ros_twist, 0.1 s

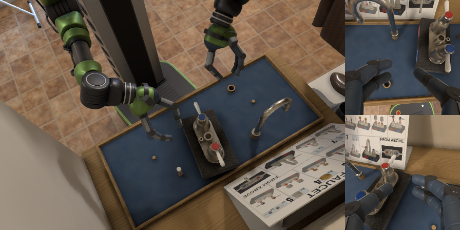R 552 -200 194, 83 14 -55, 16 -99 -1, 30, tips 0 -24 145, 12 23 146, -12 23 147. L 523 41 195, 52 -17 -84, -31 -95 0, 33, tips 0 26 146, 12 -24 147, -12 -24 146. Base. Camera 833 -324 914, -40 19 -90, 63 76 -12

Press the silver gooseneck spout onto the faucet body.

right_twist: {linear: {x: 0.117, y: 0.257, z: -0.043}, angular: {x: 0.06, y: -0.20, z: 0.30}}
right_gripper: {position: 0.030}
right_thumb: {thumb_x: 0.000, thumb_y: 0.000, thumb_z: 0.000}
right_index: {index_x: 0.000, index_y: 0.000, index_z: 0.000}
right_middle: {middle_x: 0.000, middle_y: 0.000, middle_z: 0.000}
left_twist: {linear: {x: -0.044, y: 0.248, z: 0.026}, angular: {x: -0.17, y: -0.48, z: -0.03}}
left_gripper: {position: 0.033}
left_thumb: {thumb_x: 0.000, thumb_y: 0.000, thumb_z: 0.000}
left_index: {index_x: 0.000, index_y: 0.000, index_z: 0.000}
left_middle: {middle_x: 0.000, middle_y: 0.000, middle_z: 0.000}
cmd_vel: {linear: {x: 0.000, y: 0.000}, angular: {z: 0.00}}
